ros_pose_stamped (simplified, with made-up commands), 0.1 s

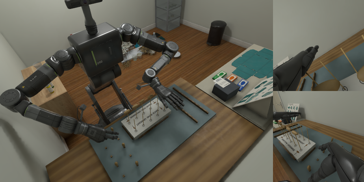R 430 -226 101, -19 54 -82, 94 34 0, 96, tips 16 -12 123, 24 104 125, 6 106 126, -10 40 66, -22 39 60. L 544 114 123, 51 -5 -86, -86 -3 -51, 29, tips 56 -104 74, 27 -143 97, 4 -153 102, -18 -145 97, -40 -123 85. Base. Camera 929 -308 878, -59 35 -72, 60 80 -10
right_pose: {position: {x: 0.4299, y: -0.2261, z: 0.1009}, orientation: {x: -0.548, y: -0.781, z: -0.174, w: 0.244}}
right_gripper: {position: 0.0960}
right_thumb: {thumb_x: 0.0156, thumb_y: -0.0120, thumb_z: 0.1231}
right_index: {index_x: 0.0238, index_y: 0.1039, index_z: 0.1250}
right_middle: {middle_x: 0.0059, middle_y: 0.1060, middle_z: 0.1257}
right_ring: {ring_x: -0.0098, ring_y: 0.0404, ring_z: 0.0659}
right_little: {little_x: -0.0216, little_y: 0.0389, little_z: 0.0595}
left_pose: {position: {x: 0.5443, y: 0.1144, z: 0.1229}, orientation: {x: -0.686, y: 0.676, z: -0.207, w: 0.168}}
left_gripper: {position: 0.0294}
left_thumb: {thumb_x: 0.0560, thumb_y: -0.1041, thumb_z: 0.0740}
left_index: {index_x: 0.0269, index_y: -0.1435, index_z: 0.0965}
left_middle: {middle_x: 0.0040, middle_y: -0.1535, middle_z: 0.1021}
left_ring: {ring_x: -0.0181, ring_y: -0.1451, ring_z: 0.0971}
left_little: {little_x: -0.0397, little_y: -0.1231, little_z: 0.0852}
base: {forward: 0.0000, left: 0.0000, turn_left: 0.000}

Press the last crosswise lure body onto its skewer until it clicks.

right_pose: {position: {x: 0.4300, y: -0.2263, z: 0.1005}, orientation: {x: -0.548, y: -0.781, z: -0.174, w: 0.244}}
right_thumb: {thumb_x: 0.0155, thumb_y: -0.0121, thumb_z: 0.1234}
right_index: {index_x: 0.0240, index_y: 0.1057, index_z: 0.1247}
right_middle: {middle_x: 0.0060, middle_y: 0.1062, middle_z: 0.1256}
right_ring: {ring_x: -0.0098, ring_y: 0.0404, ring_z: 0.0660}
right_little: {little_x: -0.0212, little_y: 0.0394, little_z: 0.0587}
left_pose: {position: {x: 0.5438, y: 0.1132, z: 0.1171}, orientation: {x: -0.685, y: 0.676, z: -0.211, w: 0.172}}
left_gripper: {position: 0.0292}
left_thumb: {thumb_x: 0.0559, thumb_y: -0.1036, thumb_z: 0.0746}
left_index: {index_x: 0.0272, index_y: -0.1430, index_z: 0.0966}
left_middle: {middle_x: 0.0043, middle_y: -0.1529, middle_z: 0.1024}
left_ring: {ring_x: -0.0180, ring_y: -0.1449, ring_z: 0.0975}
left_little: {little_x: -0.0395, little_y: -0.1225, little_z: 0.0856}
base: {forward: 0.0001, left: -0.0001, turn_left: 0.000}
